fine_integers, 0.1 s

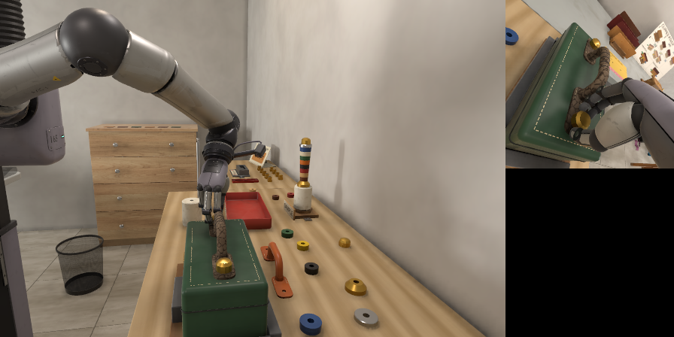R 484 -199 940, 0 0 -100, -34 -94 0, 22, tips 11 21 104, 20 56 105, 4 55 105, -8 36 47. Base. Camera 454 -783 1168, 17 96 -21, 99 -17 2
48440,-19933,94047,-30937,5372,-25,2175,1138,2141,10419,1971,5604,10527,426,5549,10515,-829,3589,4688,0,0,0

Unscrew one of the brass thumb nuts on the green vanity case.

48411,-19953,94063,-28459,13269,-7,2177,1170,2195,10408,1967,5618,10524,430,5564,10506,-827,3593,4680,2,17,0
